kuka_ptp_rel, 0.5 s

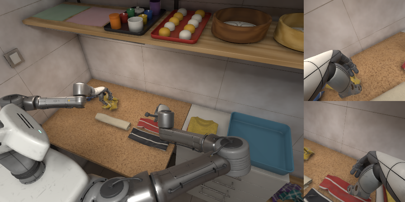R joints 73 65 -95 121 18 -40 113, 642 -109 981, 9 40 -91, 98 10 14, 30, tips 15 28 134, 26 74 135, 7 74 135, -11 44 71. L joints 47 67 -60 118 36 -56 77, 670 253 960, 9 -20 -98, -100 -1 -9, 30, tips 15 -27 134, 26 -74 136, 7 -74 135, -11 -43 71. Torso joints 748. Base. Camera -8 -419 1806, 64 33 -69, 41 -91 -5

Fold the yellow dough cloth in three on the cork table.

R: PTP_REL {A1 0.17, A2 -0.39, A3 -0.10, A4 -0.38, A5 0.30, A6 -0.02, A7 -0.11}
R: GRIP(29.6)
L: PTP_REL {A1 -0.04, A2 -0.05, A3 -0.04, A4 -0.49, A5 0.23, A6 0.43, A7 -0.28}
L: GRIP(30.2)
SET_base({forward 16.9, left 9.9, turn_left 0.10})
